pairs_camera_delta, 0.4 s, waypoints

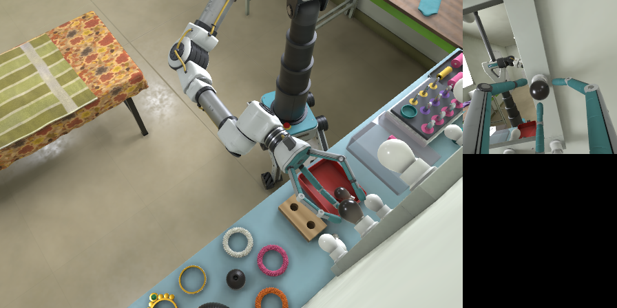R 245 116 761, 62 68 -39, -54 73 42, 63, tips 0 -38 200, 33 19 200, -33 19 199. Base. Camera 1194, -4 -47 -88

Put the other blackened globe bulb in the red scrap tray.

position x=+1 y=+1 z=+1 rotation rx=+37.2 ry=+39.8 rz=-22.8 thumb thumb_x=+0 thumb_y=+0 thumb_z=+0 index index_x=+1 index_y=+0 index_z=+0 middle middle_x=-1 middle_y=+1 middle_z=+0 | base forward=+0 left=+0 turn_left=+0.0
